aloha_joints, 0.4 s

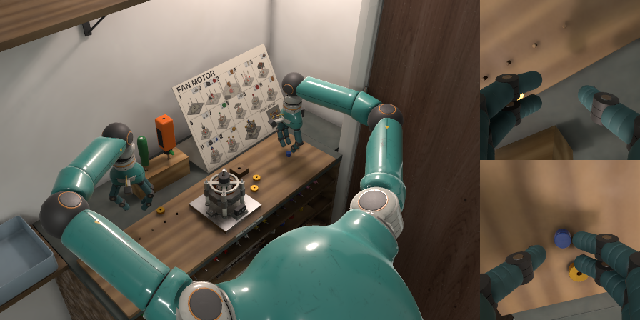R joints 107 79 -74 77 97 -90 25, 589 -392 60, 1 -1 -100, 100 -5 1, 23, tips 0 -21 146, 12 19 146, -12 20 147. L joints 134 59 -101 82 -65 81 113, 583 161 100, -2 -3 -100, 40 92 -3, 31, tips 0 25 145, 12 -24 147, -12 -24 147. Torso joints 369. Base. Camera -371 440 1046, 64 -42 -64, -56 -83 -1
[2.339, 1.026, -1.757, 1.425, -1.135, 1.414, 1.966, 0.25, 0.000, 0.025, 0.145, 0.012, -0.024, 0.147, -0.012, -0.024, 0.147, 1.862, 1.383, -1.288, 1.344, 1.695, -1.571, 0.444, 0.18, 0.000, -0.021, 0.146, 0.012, 0.019, 0.146, -0.012, 0.020, 0.147, 0.369, 0.000, 0.000, 0.000]

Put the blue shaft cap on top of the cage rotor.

[2.339, 1.026, -1.757, 1.425, -1.135, 1.414, 1.966, 0.25, 0.000, 0.024, 0.145, 0.012, -0.024, 0.147, -0.012, -0.024, 0.146, 1.816, 1.404, -1.282, 1.390, 1.687, -1.500, 0.461, 0.18, 0.000, -0.021, 0.145, 0.012, 0.019, 0.147, -0.012, 0.020, 0.146, 0.369, 0.000, 0.000, 0.000]
